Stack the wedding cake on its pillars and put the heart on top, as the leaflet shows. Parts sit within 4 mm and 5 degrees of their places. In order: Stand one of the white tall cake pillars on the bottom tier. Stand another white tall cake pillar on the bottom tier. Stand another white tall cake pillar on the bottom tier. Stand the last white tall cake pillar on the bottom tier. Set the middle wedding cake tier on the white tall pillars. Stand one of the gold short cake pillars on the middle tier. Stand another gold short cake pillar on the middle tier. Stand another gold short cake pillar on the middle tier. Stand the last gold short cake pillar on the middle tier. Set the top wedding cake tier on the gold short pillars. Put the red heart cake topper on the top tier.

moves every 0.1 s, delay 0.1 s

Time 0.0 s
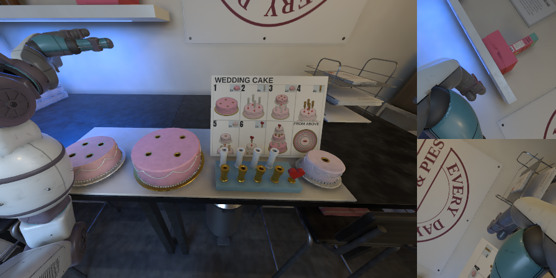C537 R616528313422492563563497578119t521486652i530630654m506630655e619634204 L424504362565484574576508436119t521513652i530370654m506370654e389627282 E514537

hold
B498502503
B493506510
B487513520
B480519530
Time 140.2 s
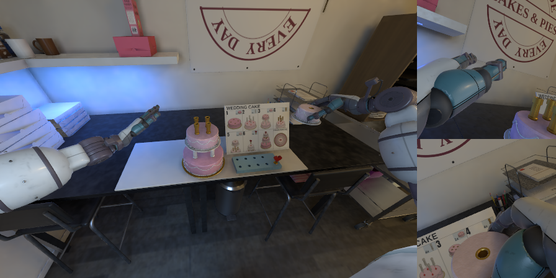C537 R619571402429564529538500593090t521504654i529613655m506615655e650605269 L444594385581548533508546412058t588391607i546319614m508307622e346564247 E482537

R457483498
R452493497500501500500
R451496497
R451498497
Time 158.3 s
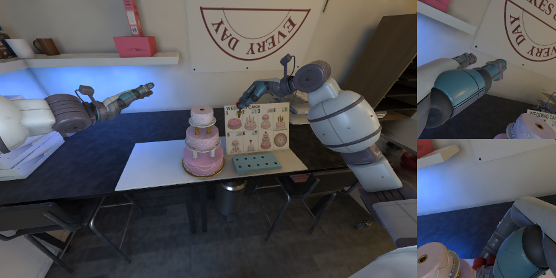C537 R534558394427569500500500600000t521542653i525569654m509555579e635600302 L447562379583550526518521404058t588391607i546319614m508307622e346520245 E482537

R459471504
R457480504
R457491505
R457498505
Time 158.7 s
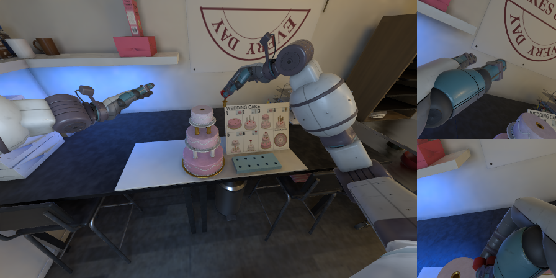C537 R517548395427568500500500600000t521542653i525569654m509555579e623594318 L447562379583550526518521404058t588391607i546319614m508307622e346520245 E482537

R457502504
R458502504
R465503503
R474502502
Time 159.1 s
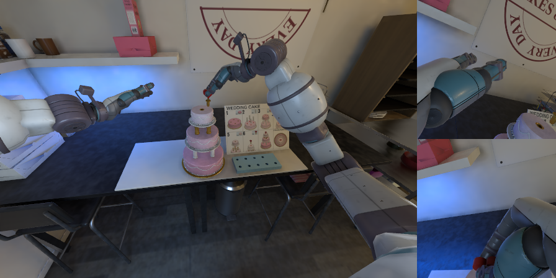C537 R499548397427568500500501600000t521542653i525569654m509555579e609594327 L447562379583550526518521404058t588391607i546319614m508307622e346520245 E482537

R487501501
hold
hold
hold
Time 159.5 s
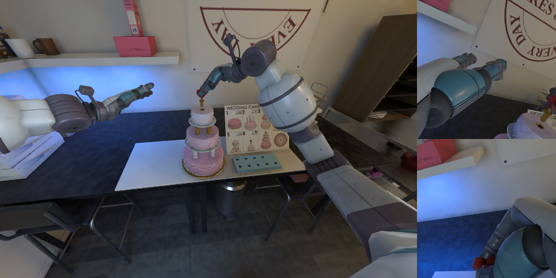C537 R494549398427568500500500600000t521542653i525569654m509555579e604595329 L447562379583550526518521404058t588391607i546319614m508307622e346520245 E482537

R500505500498500500500
R500509501497499500500
R500510501497499500500
R500509501
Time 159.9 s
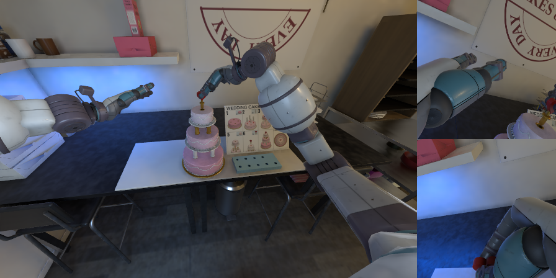C537 R494551398427568498500503600000t521542653i525569654m509555579e604596329 L447562379583550526518521404058t588391607i546319614m508307622e346520245 E482537

R500509500
R500511499
R500512499
R500512500
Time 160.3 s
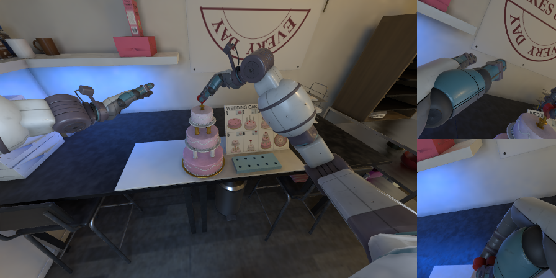C537 R494556398427568497500504600000t521542653i525569654m509555579e605599327 L447562379583550526518521404058t588391607i546319614m508307622e346520245 E482537

R500507500
R500503500
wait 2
Rt501507498i501494498
Rt500501500i500499500
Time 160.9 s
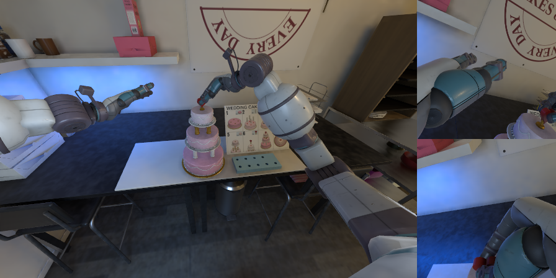C537 R494558398427568497500504600000t521542653i525569654m509555579e605600326 L447562379583550526518521404058t588391607i546319614m508307622e346520245 E482537

Rt500499500i500501500
Rt500499500
Rt500499500i500501500
Rt500499500
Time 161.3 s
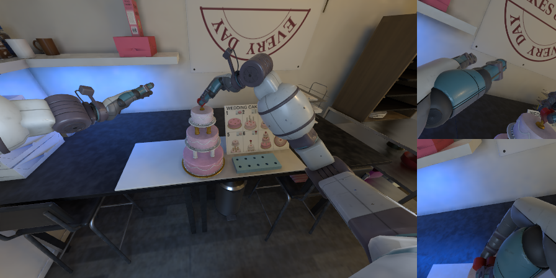C537 R494558398427568497500504600003t521540653i524571655m509555579e605600326 L447562379583550526518521404058t588391607i546319614m508307622e346520245 E482537

Rt500495500i499505500m500500501
Rt500491500i498511500m500499506
Rt501493500m500499505
Rt500497500m500499509
Rt500501500i500502500
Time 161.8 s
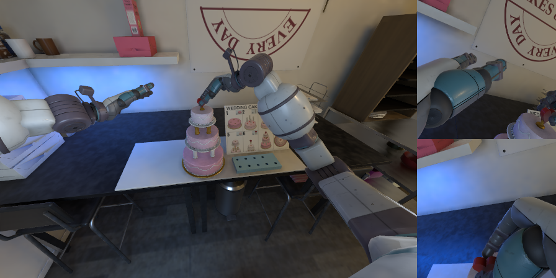C537 R494558398427568497500504600015t521533653i523581655m509554584e605600326 L447562379583550526518521404058t588391607i546319614m508307622e346520245 E482537

Rm500500506
R506497501t500498500i499503500
R515492501t500493500i499507500m500500503
R525489499t500490500i498510500
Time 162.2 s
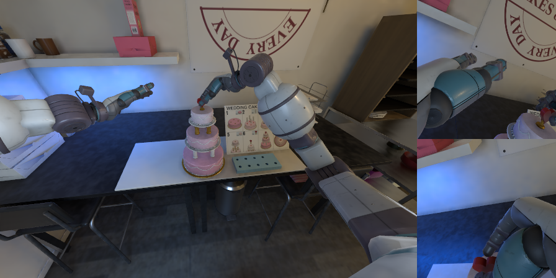C537 R495558398427568497500504600014t521534653i523583655m509554591e606599326 L447562379583550526518521404058t588391607i546319614m508307622e346520245 E482537

R532489496t500489500i499511500
R540491492t500489500i499511500
R547496486t501488500i500511500
R551500482t500489500i500510500
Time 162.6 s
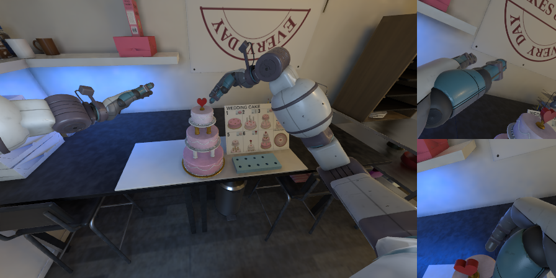C537 R508553396427568498500504600033t521521653i521595655m509554592e615597322 L447562379583550526518521404058t588391607i546319614m508307622e346520245 E482537

R551500482
R544500484
R533500488
R519500493
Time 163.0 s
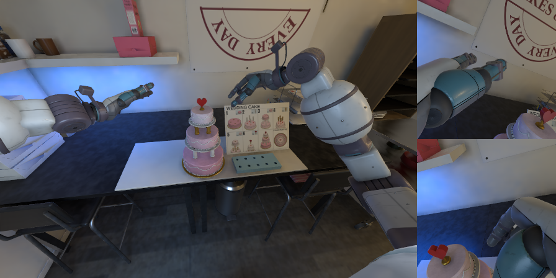C537 R530553388427568498500503600048t521511653i521605655m509554592e634595306 L447562379583550526518521404058t588391607i546319614m508307622e345520245 E482537

R508500498
R501501500
hold
hold
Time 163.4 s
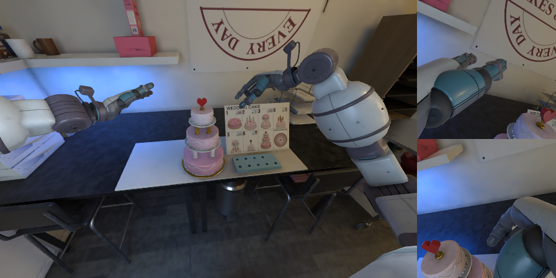C537 R534553387427568497500503600048t521511653i521605655m509554592e636595304 L447562379583550526518521404058t588391607i546319614m508307622e346520245 E482537

hold
hold
hold
hold
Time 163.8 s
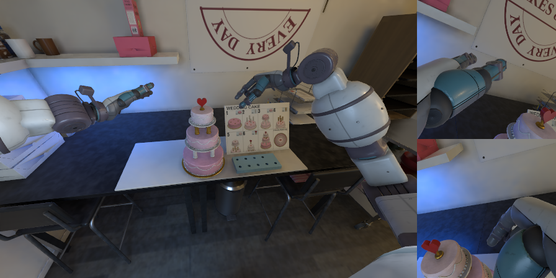C537 R533553387427568497499504600048t521511653i521605655m509554592e636595305 L447562379583550526518521404058t588391607i546319614m508307622e346520245 E482537

hold
hold
hold
hold
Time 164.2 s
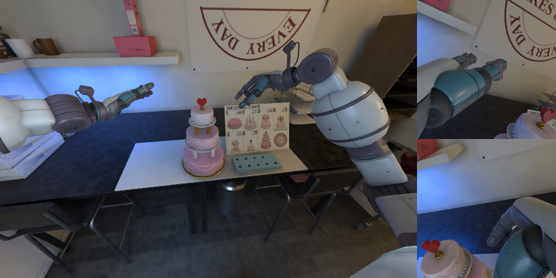C537 R533553387427568497499504600048t521511653i521605655m509554592e636595304 L447562379583550526518521404058t588391607i546319614m508307622e346520245 E482537

done
